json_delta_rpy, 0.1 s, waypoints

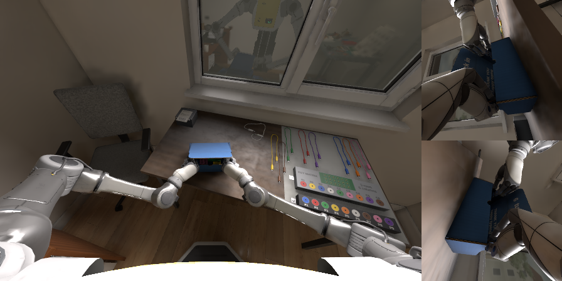R 557 -97 92, 97 -9 -24, 16 94 30, 0, tips 17 41 133, 18 55 134, 7 48 68, -11 47 60. L 554 103 92, 96 11 -24, -18 94 -30, 0, tips 17 -39 133, 19 -57 135, 7 -48 68, -12 -47 60. Base. Head 0 49. Camera 132 0 706, 66 0 -75, 0 -100 0

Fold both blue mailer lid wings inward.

{"right": {"position": {"x": -0.4, "y": -0.9, "z": -0.6}, "rotation": {"roll": 0.0, "pitch": 0.2, "yaw": -0.1}, "grip": 0.01, "thumb": {"thumb_x": 1.0, "thumb_y": 24.0, "thumb_z": -11.0}, "index": {"index_x": 4.7, "index_y": -23.2, "index_z": -12.4}, "middle": {"middle_x": 0.0, "middle_y": -0.3, "middle_z": 0.1}, "ring": {"ring_x": 0.0, "ring_y": -0.6, "ring_z": 0.1}}, "left": {"position": {"x": -18.8, "y": 1.5, "z": 3.9}, "rotation": {"roll": 0.1, "pitch": 0.1, "yaw": -0.1}, "grip": 0.02, "thumb": {"thumb_x": -0.6, "thumb_y": 4.9, "thumb_z": 0.0}, "index": {"index_x": -0.5, "index_y": -6.1, "index_z": -0.1}, "middle": {"middle_x": 0.0, "middle_y": 0.5, "middle_z": 1.4}, "ring": {"ring_x": 0.0, "ring_y": 0.5, "ring_z": 1.5}}, "base": {"forward": 0.0, "left": -0.1, "turn_left": 0.0}, "head": {"pan": 0.1, "tilt": 0.0}}
